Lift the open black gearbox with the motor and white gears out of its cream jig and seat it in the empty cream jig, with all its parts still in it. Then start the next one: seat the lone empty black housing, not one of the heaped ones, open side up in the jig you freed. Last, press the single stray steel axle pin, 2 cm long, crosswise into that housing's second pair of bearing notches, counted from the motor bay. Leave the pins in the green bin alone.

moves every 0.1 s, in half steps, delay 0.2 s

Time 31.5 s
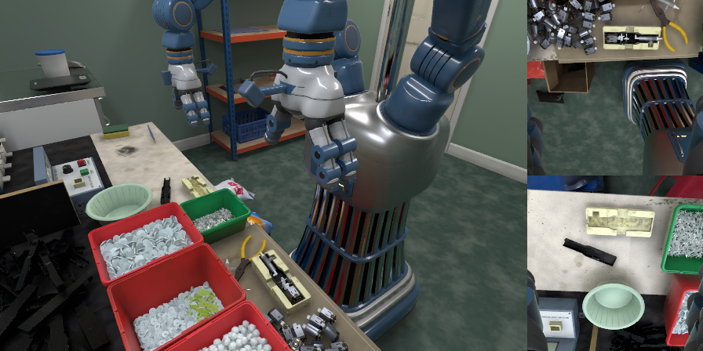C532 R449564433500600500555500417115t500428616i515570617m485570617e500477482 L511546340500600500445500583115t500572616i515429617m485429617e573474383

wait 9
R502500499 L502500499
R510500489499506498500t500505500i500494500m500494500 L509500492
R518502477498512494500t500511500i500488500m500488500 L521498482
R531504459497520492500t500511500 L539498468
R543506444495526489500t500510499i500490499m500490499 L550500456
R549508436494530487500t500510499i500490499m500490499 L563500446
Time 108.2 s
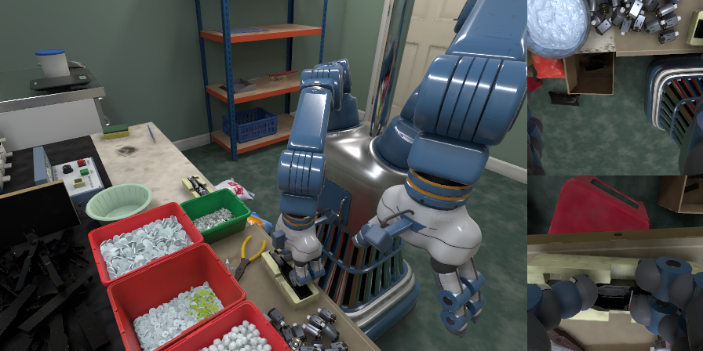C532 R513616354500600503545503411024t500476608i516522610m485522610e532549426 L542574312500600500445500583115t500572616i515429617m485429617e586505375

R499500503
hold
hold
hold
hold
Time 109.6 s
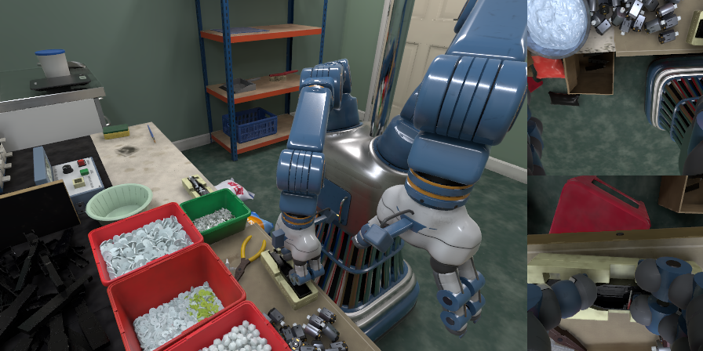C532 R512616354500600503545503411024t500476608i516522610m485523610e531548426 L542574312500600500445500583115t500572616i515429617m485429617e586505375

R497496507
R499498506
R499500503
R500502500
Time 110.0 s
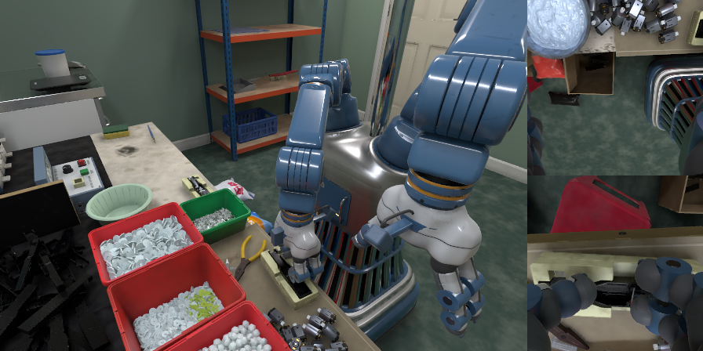C532 R512615355500600503545503411024t500475608i516522610m485523610e531547427 L542574312500600500445500583115t500572616i515429617m485429617e586505375

R500504500
R501506502
hold
Rt500500499
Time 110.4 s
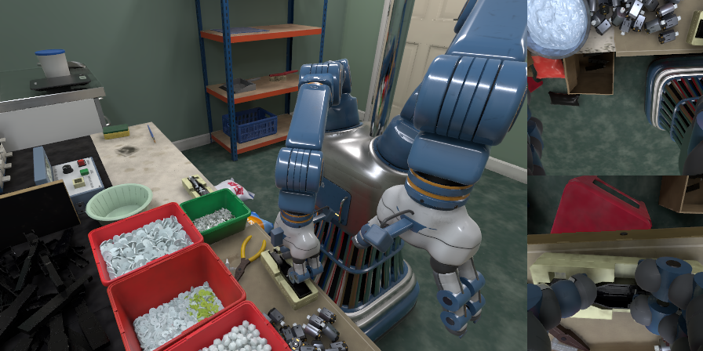C532 R512616355500600503545503411024t500475608i516522610m485523610e531546427 L542574312500600500445500583115t500572616i515429617m485429617e586505375

R500500500
Rt500501499
hold
hold
hold
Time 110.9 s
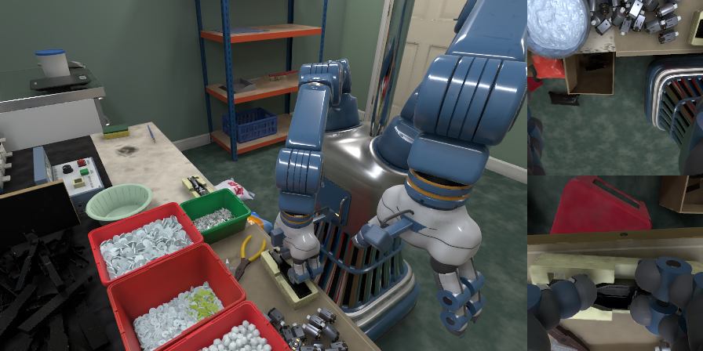C532 R512616355500600503545503411024t500476607i516522610m485522610e531546427 L542574312500600500445500583115t500572616i515429617m485429617e586505375

R499500503
Rm501500500
hold
R499500503
hold
Rm500501500
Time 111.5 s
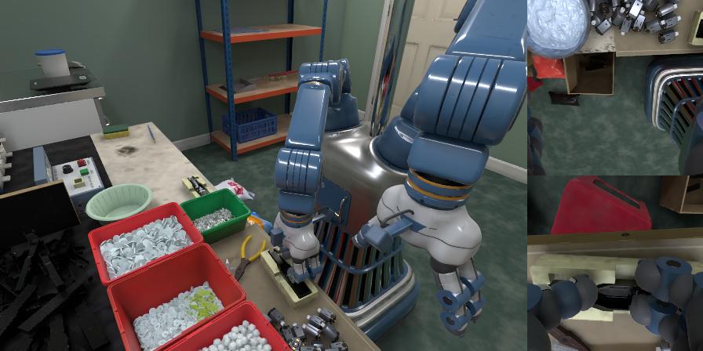C532 R512616355500600503545503411023t500476607i516522610m485522609e531546427 L542574312500600500445500583115t500572616i515429617m485429617e586505375

R500500500
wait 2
R502494499m499501500
R502490496
R506492491m499500500
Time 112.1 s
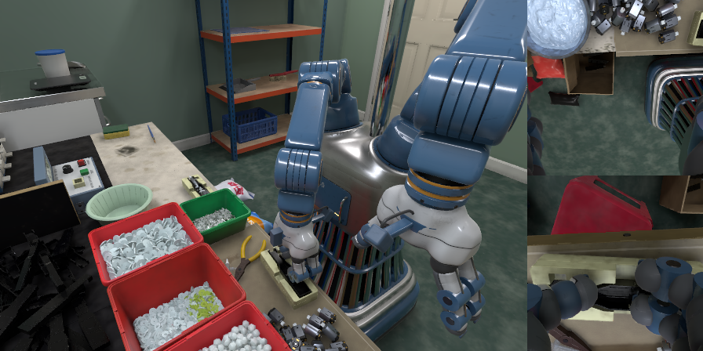C532 R512616356500600503545503411024t500476607i516522610m485523609e531545427 L542574312500600500445500583115t500572616i515429617m485429617e586505375

R508498490
R505500492m500499500
hold
hold
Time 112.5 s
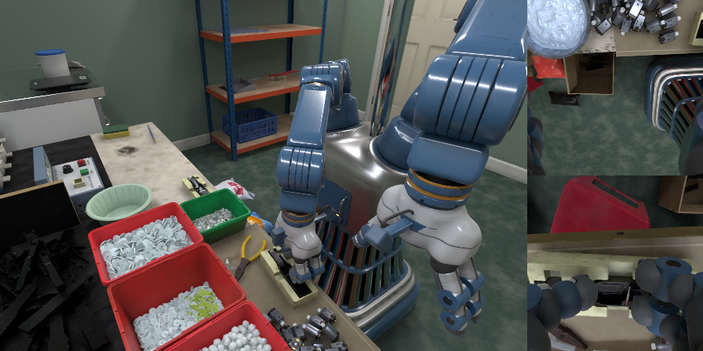C532 R513615354500600503545503411024t500476607i516522610m484523609e532548426 L542574312500600500445500583115t500572616i515429617m485429617e586505375

hold
R500500500497492499500t500504500i500494499m500495500
R499500498496482498500
R499498498494476499500t500504500
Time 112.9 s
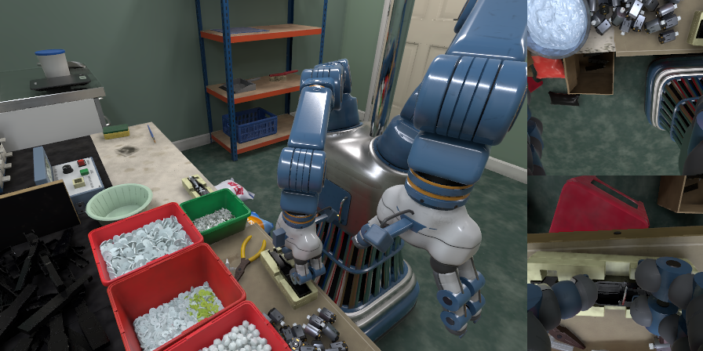C532 R513615354500600503545503411023t500476607i516522610m484522609e532549426 L542574312500600500445500583115t500572616i515429617m485429617e586505375

R499498498493472497500t500504500i500495500m500495500
R497498499493472497500i500498500m500497500
R496500498493472497500t500502499i500498499m500498499
R496498498492472498500t500501500i500498500m500498500
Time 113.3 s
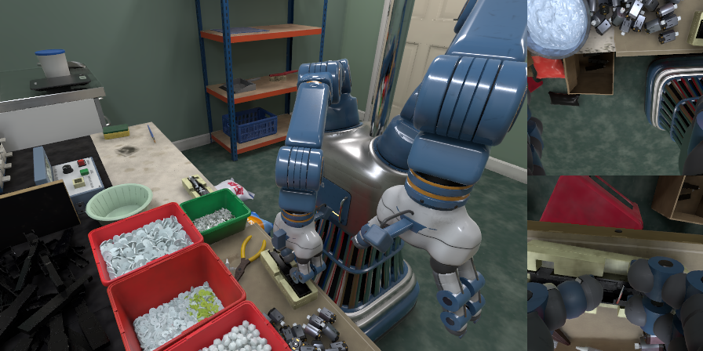C532 R512615353502600499560498420015t500480607i516517609m484518609e530545427 L542574312500600500445500583115t500572616i515429617m485429617e586505375

R497498499493470497500t500502499i500498499m500498499
R498498497493470497500t500505497i500496498m500496498e496494505
R498500497493472497500t500501500i500499500m500499500
R499502498494478499500t500501500i500499500m500499500
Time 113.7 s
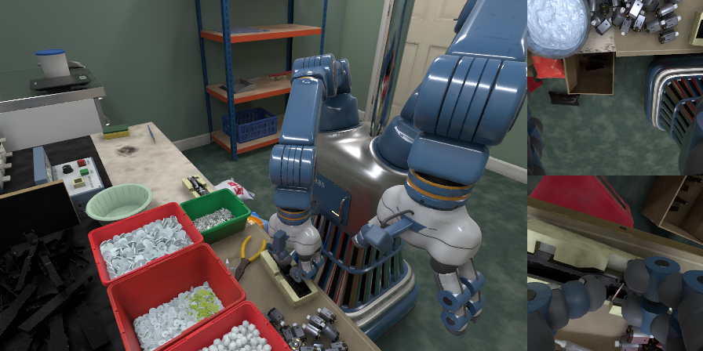C532 R512615353505600495576493435010t500482607i516515609m484516609e527543429 L542574312500600500445500583115t500572616i515429617m485429617e586505375

R498504501497486499500t500502499i500498499m500498499
R498508501497494499500t500499501i500500501m500500501
R498510501t500499502i500501501
R498506504500500500500t500499502m500501501
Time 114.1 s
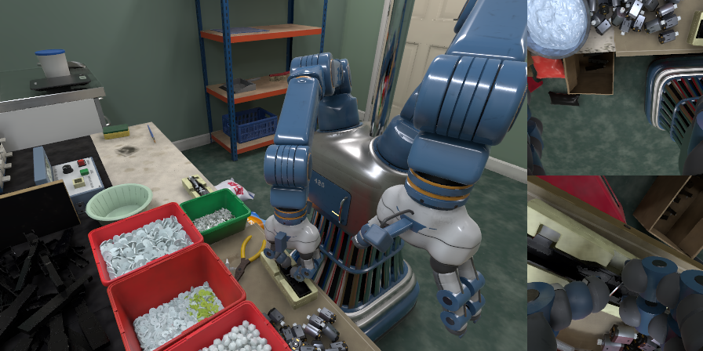C532 R511616352507599492585490449006t500485606i516513608m484514608e526542429 L542574312500600500445500583115t500572616i515429617m485429617e586505375

hold
hold
hold
R502500503
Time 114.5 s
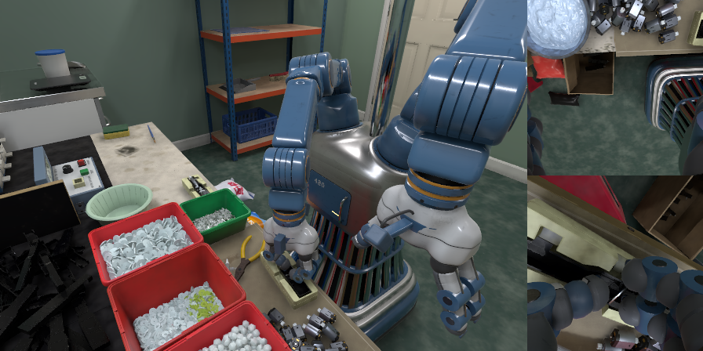C532 R511617353507599491586489450007t500484608i516514609m484514609e526542429 L542574312500600500445500583115t500572616i515429617m485429617e586505375

hold
R501498502
R499498503t500499500
hold
hold
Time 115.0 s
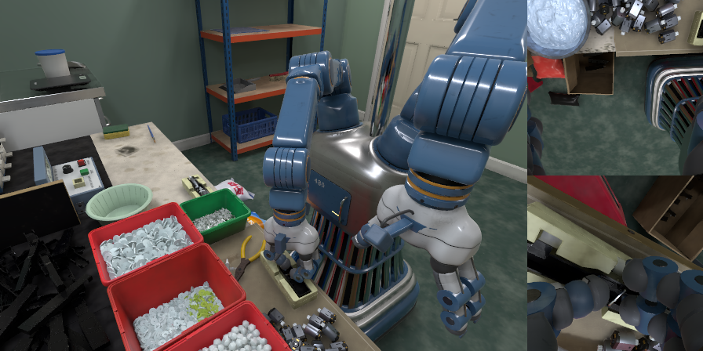C532 R511617353507599492586490450007t500484608i516514609m484514609e526541430 L542574312500600500445500583115t500572616i515429617m485429617e586505375

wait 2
R500498500
R501496497
R502492496
R503488498
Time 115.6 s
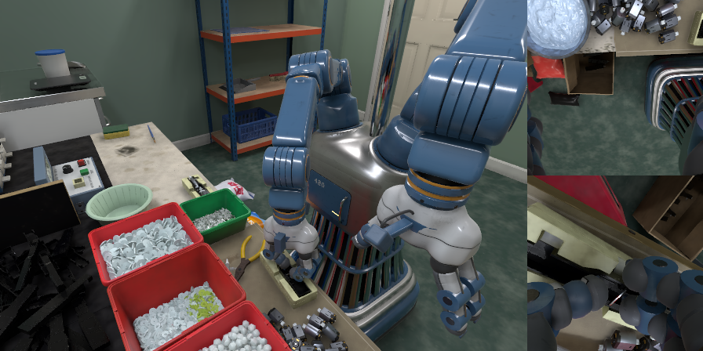C532 R511617353507599491586489450008t500484608i516514609m484514609e526541430 L542574312500600500445500583115t500572616i515429617m485429617e586505375

hold
hold
hold
R500498500503508501500t500497500i500503500m500503500
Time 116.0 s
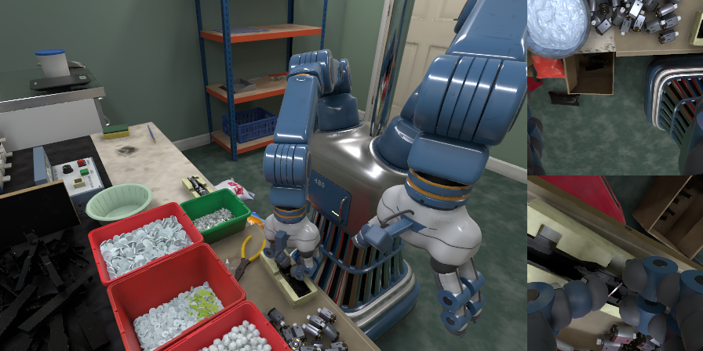C532 R511615353507599491586489450008t500483608i516514609m484514609e526541430 L542574312500600500445500583115t500572616i515429617m485429617e586505375

R499498503503516501500t500492500i500508500m500508500
R499498503504520500500t500493500
R499498503504524500500
R501500502506524501500
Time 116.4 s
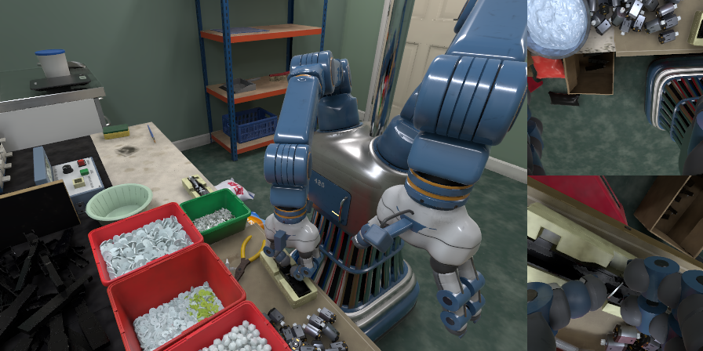C532 R511615353507599492583490444012t500481608i516516609m484516609e527541430 L542574312500600500445500583115t500572616i515429617m485429617e586505375

R502500503506524501500
R502500503504522500500
R499500503504520500500
R498504501503514501500
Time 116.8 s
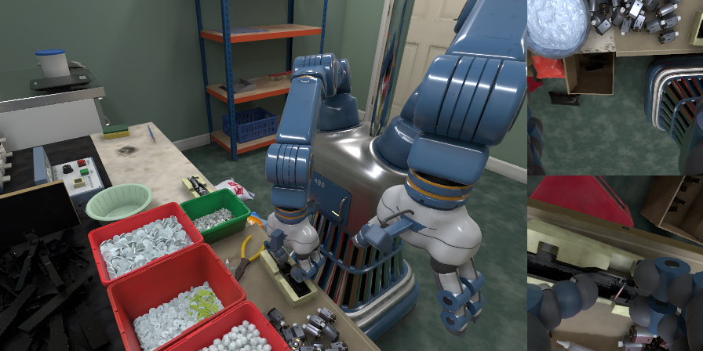C532 R511615354505600495571493430023t500476608i516522609m484522609e528542429 L542574312500600500445500583115t500572616i515429617m485429617e586505375

R500508500
R501510502
R501510502
Rt500499501
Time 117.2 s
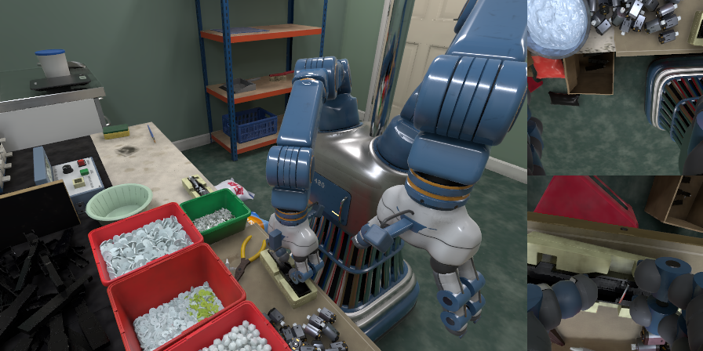C532 R511616354505600497564494423023t500476608i516522609m484522609e529544428 L542574312500600500445500583115t500572616i515429617m485429617e586505375

hold
Rt500498502
hold
Rt500497502
Rt500497503
hold
Rt500496503
Rt500496503
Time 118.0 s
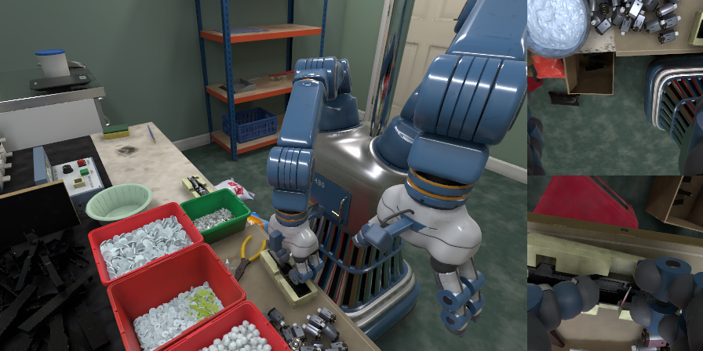C532 R511616354504600497564495423022t500477607i516522609m484522609e529544428 L542574312500600500445500583115t500572616i515429617m485429617e586505375

hold
Rt500496503
Rt500495503
hold
hold
Rt500495503
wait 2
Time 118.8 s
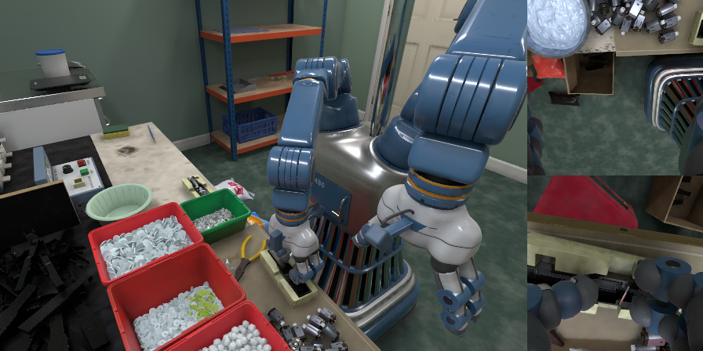C532 R511616354504600497564495423023t500476607i516522609m484522609e529544428 L542574312500600500445500583115t500572616i515429617m485429617e586505375

R499510503503498501500
R499510503504496502500t500495504
R501510502504494502500
R501510502504494502500
R501510502504494502500
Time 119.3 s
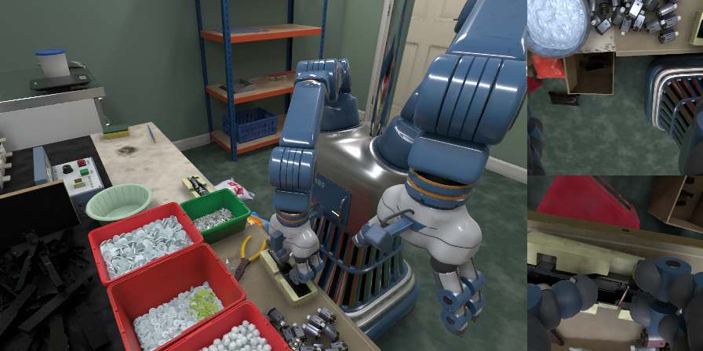C532 R511616354503600498565497424023t500476608i516522609m484522609e529545428 L542574312500600500445500583115t500572616i515429617m485429617e586505375

R501510502503494501500t500495503
hold
hold
R498504501
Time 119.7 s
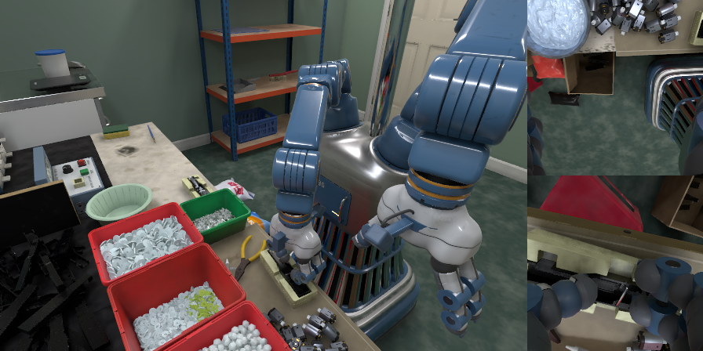C532 R511616354501600501568499427023t500476608i516522609m484522609e530547427 L542574312500600500445500583115t500572616i515429617m485429617e586505375

R500496500500500500500
R501494502501508502500
R504496502503516501500t500497501
R506496501503522501500t500502498
R506498501501526502500t500504497
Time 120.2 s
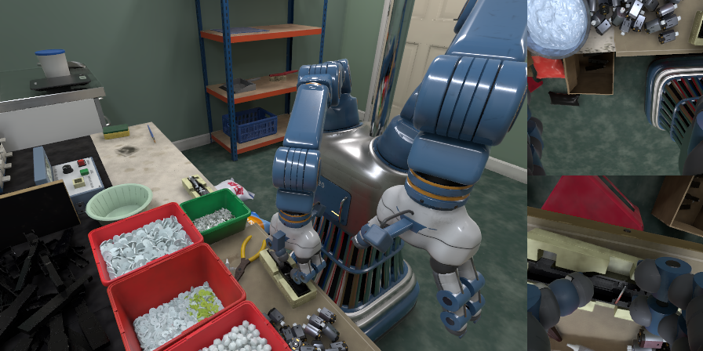C532 R511616354501600501566500425027t500472611i516522609m484522609e531547427 L542574312500600500445500583115t500572616i515429617m485429617e586505375

R504498502501526502500
R504500502503524501500
R503504501503516501500
R501506502
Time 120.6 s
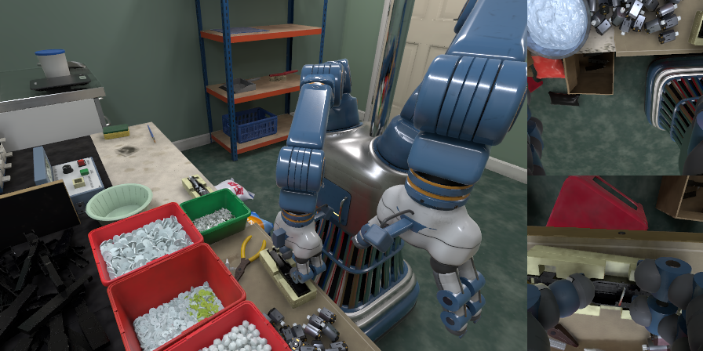C532 R512615354500600503551502414025t500475609i516522609m484522609e532547426 L542574312500600500445500583115t500572616i515429617m485429617e586505375

R501508502500502500500
R500508500
hold
hold
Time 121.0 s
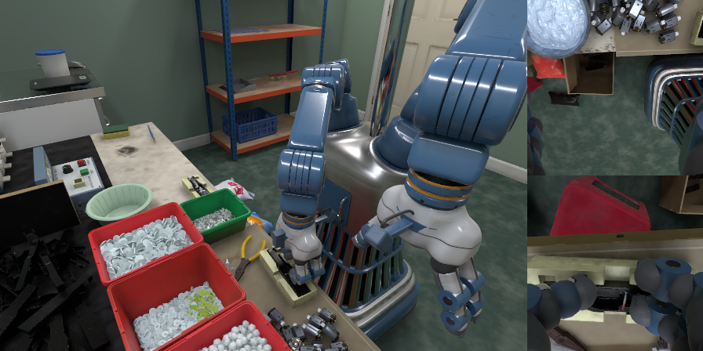C532 R513616354500600504545503411024t500476608i516522609m484522609e532548426 L542574312500600500445500583115t500572616i515429617m485429617e586505375

hold
R498504501
hold
R498506501497500499500t500500501
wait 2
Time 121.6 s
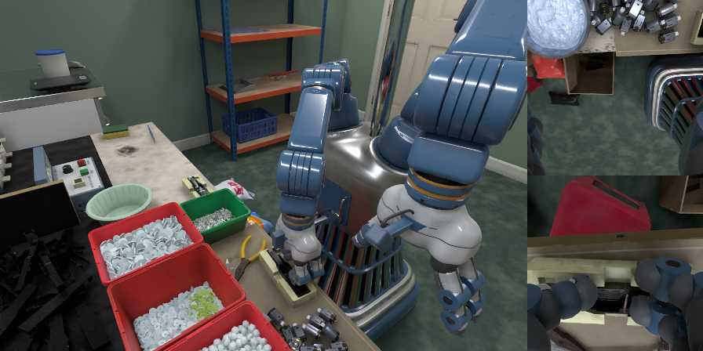C532 R513617354500600503544503410023t500476607i516522609m484522609e532549426 L542574312500600500445500583115t500572616i515429617m485429617e586505375

hold
Rt500500501i500499500m500499500
Rt500502499i500498499m500498499
Rt500504498i500496498m500496498
Rt500504498i500496498m500496498
hold
R501502502
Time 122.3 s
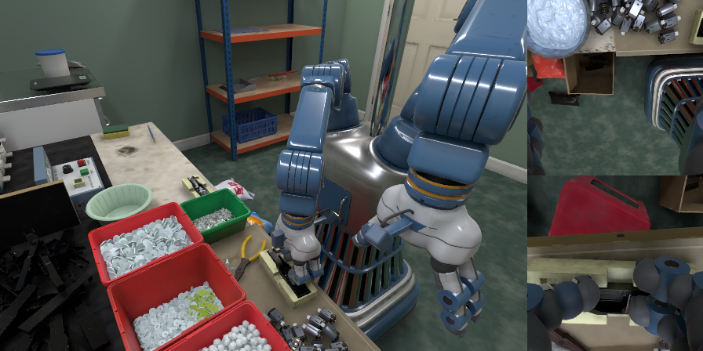C532 R512617354500600503544502410020t500478606i516521609m484521609e532547426 L542574312500600500445500583115t500572616i515429617m485429617e586505375

Rt500497503i500502502m500502502
Rt500496504
Rt500495505m501503503
Rt500495504
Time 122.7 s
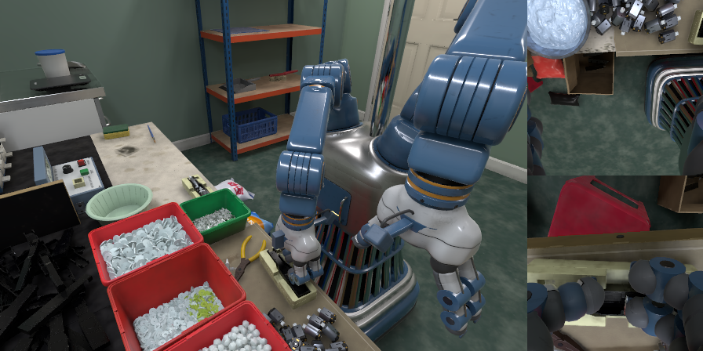C532 R513617354501600502544502410015t500481605i516518608m484519608e532547426 L542574312500600500445500583115t500572616i515429617m485429617e586505375

Rt500495504
Rt500495503
Rt500494503
R498500501t500494503
R498494501
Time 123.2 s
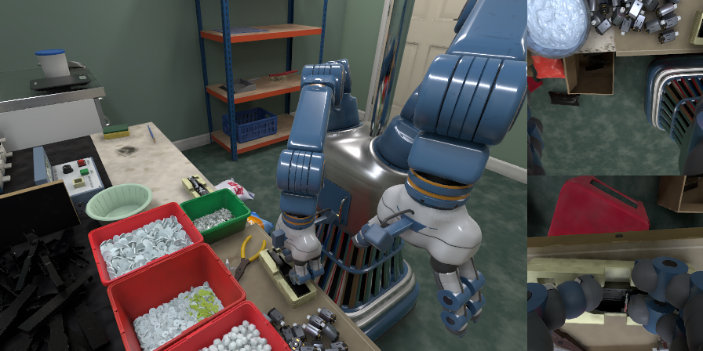C532 R513617354501600502544502410018t500480607i516520609m485521610e532547426 L542574312500600500445500583115t500572616i515429617m485429617e586505375

R499488498499500498500m500500499
R498482497496498498500t500498501
R494476490488498496500t500502499
R489474486481498493500t500503498
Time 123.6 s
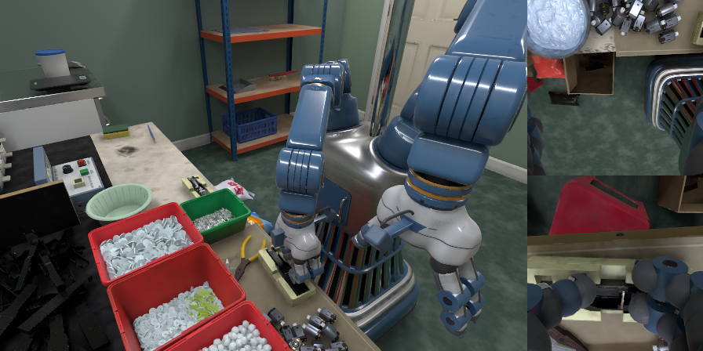C532 R512616354501600502544502410023t500475610i516520609m485521610e532547426 L542574312500600500445500583115t500572616i515429617m485429617e586505375

R489474486481498493500
R491480489485498495500t500502499
R496490493492500498500
hold
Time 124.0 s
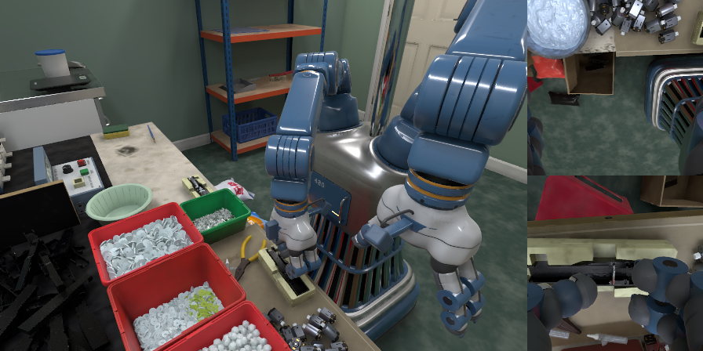C532 R510610352505599491546490412022t500476609i516520609m485521609e528540429 L542574312500600500445500583115t500572616i515429617m485429617e586505375

hold
R501498502
hold
hold
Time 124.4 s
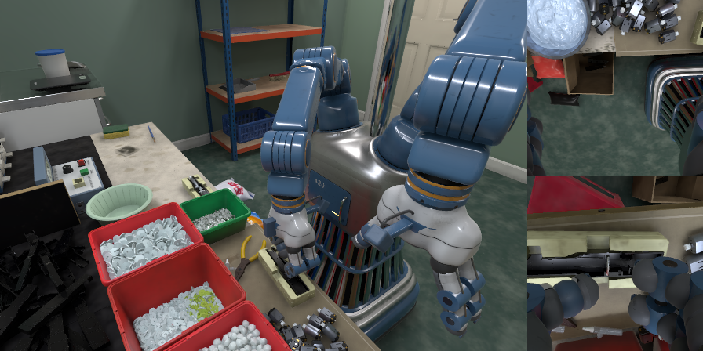C532 R510609351506599488546486412021t500477608i516520609m485521609e527538430 L542574312500600500445500583115t500572616i515429617m485429617e586505375

Rt500501500
Rt500506502i499499502m499498501
Rt500515503i498500509m499503510
Rt500526501i497505513m499502513
Rt500528497i497504512m500503513
Rt500523494i498502507m500502507
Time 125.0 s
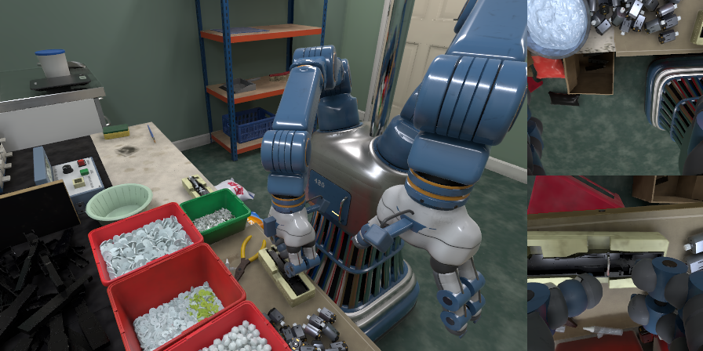C532 R510609351506599488546486412017t500481610i515520612m485521611e528538430 L542574312500600500445500583115t500572616i515429617m485429617e586505375

Rm500503503
Rt500504498i500497500m500499500
Ri500497498m500498498
Rt500496503i502498491m500497491
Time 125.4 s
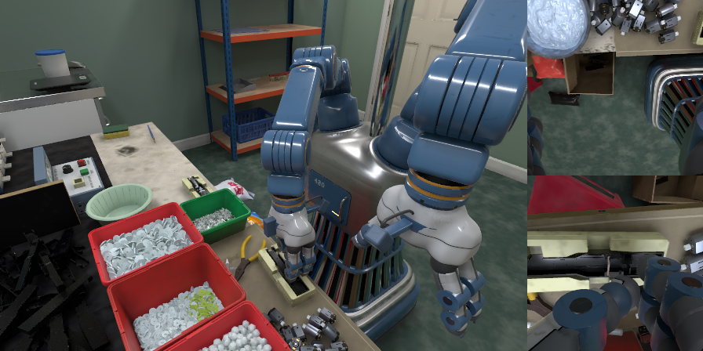C532 R510609351506599488546486412000t500507609i512526624m484526624e528538430 L542574312500600500445500583115t500572616i515429617m485429617e586505375

Rt500495503i502499480m500500480
Rt500495504i503505474m500502474
Rt500495504i502506480m500506478
Rt500495503i501507488m500507487
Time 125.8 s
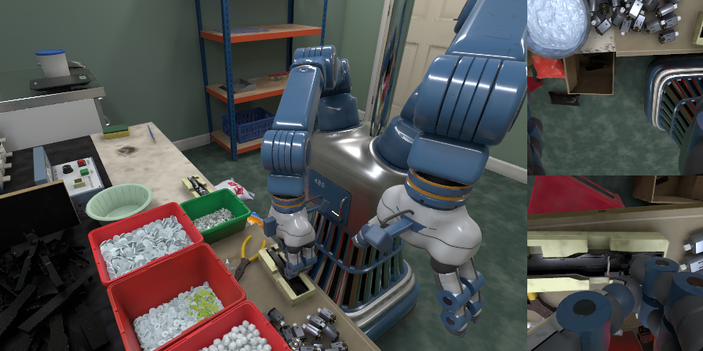C532 R510609351506599488546486412000t500506609i514520617m484521617e528538430 L542574312500600500445500583115t500572616i515429617m485429617e586505375

Rt500496503i500505496
Ri500504498
Ri500502498m500502499
R500500500497510499500
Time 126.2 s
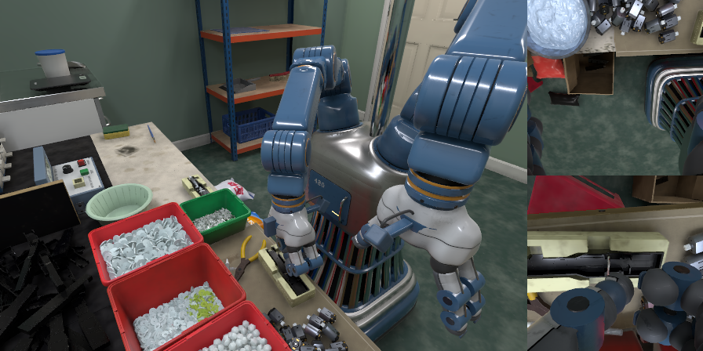C532 R510609351506599488546486412002t500501613i515526597m485526596e528538430 L542574312500600500445500583115t500572616i515429617m485429617e586505375

R501502502494520499500
R501502502493528500500
R501502502492532503500
R502502503490534504500
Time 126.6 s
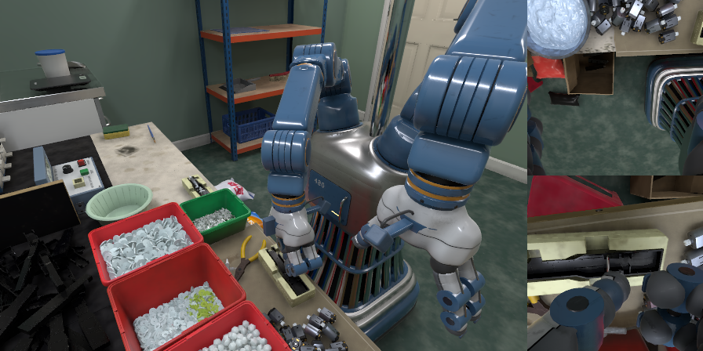C532 R510609351505599486539485409006t500499614i515527595m485528595e528536431 L542574312500600500445500583115t500572616i515429617m485429617e586505375

R504500502489536502500
R502502503491536501500
R501502502491536501500
R503502501491536501500
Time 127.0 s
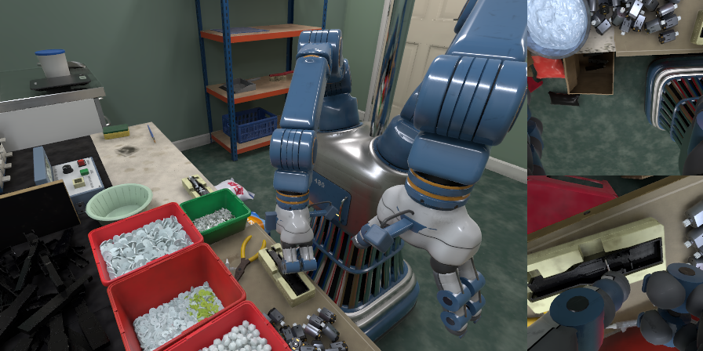C532 R510610351499598478515479403006t500499614i515527595m485528595e531529433 L542574312500600500445500583115t500572616i515429617m485429617e586505375

R501500502492536503500
R502502503492534503500
R502504503491534501500
R502502503491536501500
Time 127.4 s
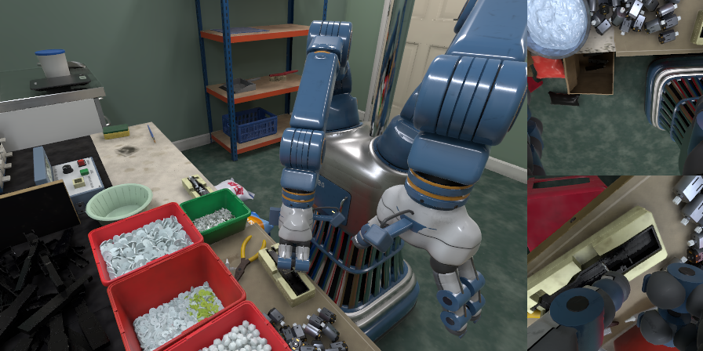C532 R510611352491596473489472405006t500499614i515527595m485528595e536525433 L542574312500600500445500583115t500572616i515429617m485429617e586505375

R503502501491536501500
R503502501492534503500
R502502503492534503500
R502502503491536501500
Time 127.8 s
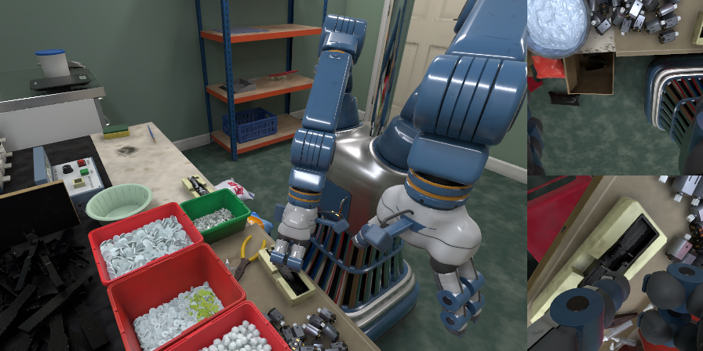C532 R511611352483594470464466413006t500499614i515527595m485528595e543523433 L542574312500600500445500583115t500572616i515429617m485429617e586505375

R503502501491536501500
R503506501492532503500
R501508502494528502500
R501510502496518500500
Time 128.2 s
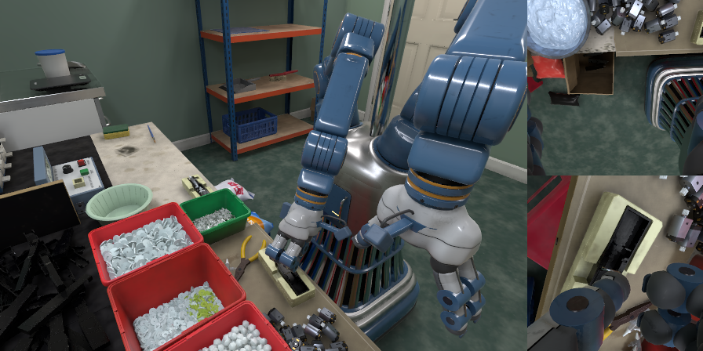C532 R511612353474592470443461428006t500499614i515527595m485528595e551524431 L542574312500600500445500583115t500572616i515429617m485429617e586505375

R501514502498508501500
R501516502
R500514500
R500516500
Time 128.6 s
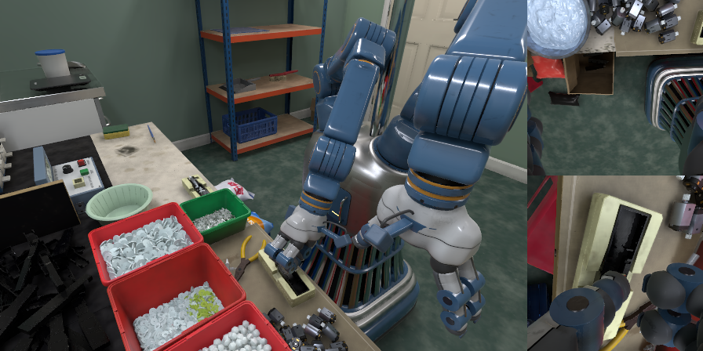C532 R511614353469591471433458438006t500499614i515527595m485528595e556526430 L542574312500600500445500583115t500572616i515429617m485429617e586505375

R500518500
R498516501
Rt500492505
Rt500491506
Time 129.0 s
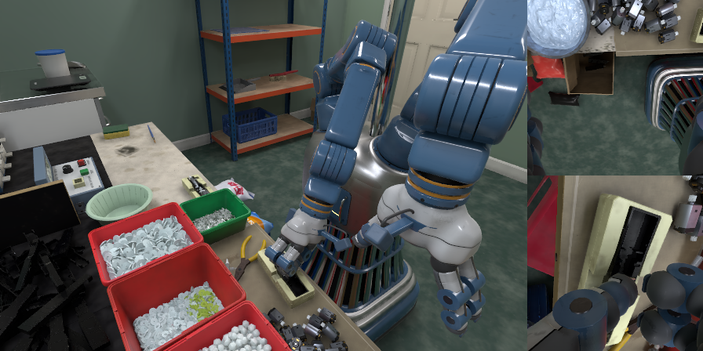C532 R512616353469590471434457439000t500505611i515527595m485528595e556528429 L542574312500600500445500583115t500572616i515429617m485429617e586505375

Rt500490506
R498508501t500488507
R498500501t500487508
R498490501t500487508
R499480503t500488507
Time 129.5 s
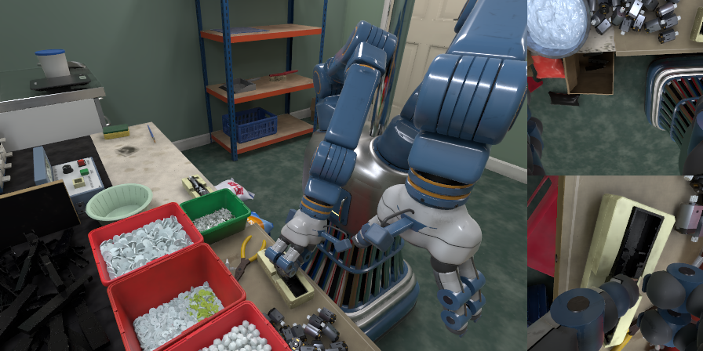C532 R512616353468590471434457439001t500504610i515527595m485528595e556528429 L542574312500600500445500583115t500572616i515429617m485429617e586505375

R501472502
R500468500t500497501e507486507
R501470502t500503498
Rt500504498
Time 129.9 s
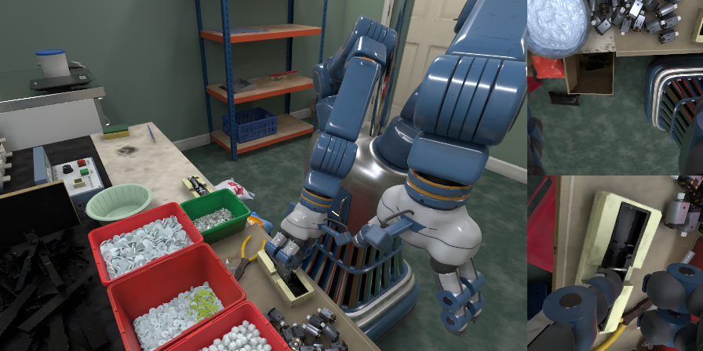C532 R511611353469591471434458438012t500493618i515527595m485528595e556525430 L542574312500600500445500583115t500572616i515429617m485429617e586505375

R500494500t500504498
hold
Rt500502499
Rt500503498
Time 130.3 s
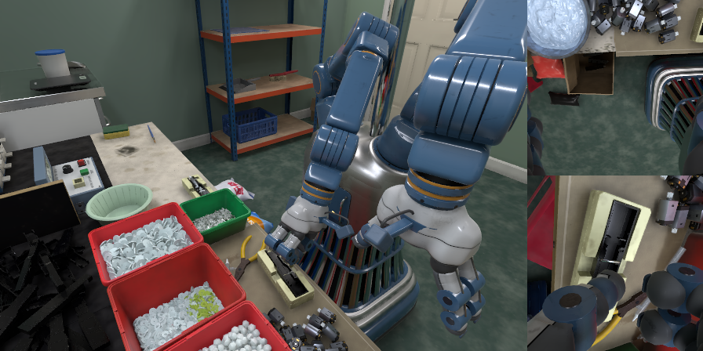C532 R511608353469591471434458438009t500496616i515527595m485528595e557524431 L542574312500600500445500583115t500572616i515429617m485429617e586505375

R499502498502504492500t500503499
R496504498505508482500
R494506494508512476500t500501500
R494508494511514472500
R494508494511514469500
